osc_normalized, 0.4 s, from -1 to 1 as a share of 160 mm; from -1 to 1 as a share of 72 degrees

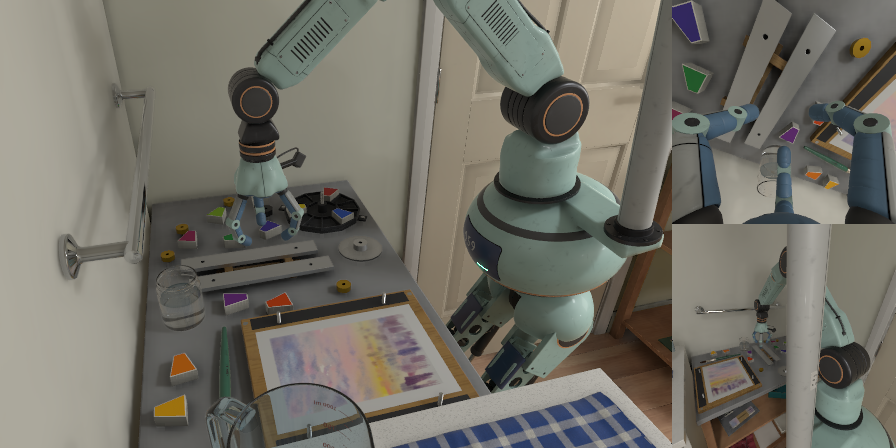R 514 9 933, 0 1 -100, -1 100 1, 63, tips 0 -39 142, 34 20 142, -34 20 142. Base. Camera 598 806 1425, -23 -83 -51, -96 26 0

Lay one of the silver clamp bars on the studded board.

[0.055, 0.029, -0.306, -0.004, 0.000, 0.000, 0.12, 0.000, 0.000, 0.000, 0.000, 0.000, 0.000, 0.000, 0.000, 0.000, 0.000, 0.000, 0.000]
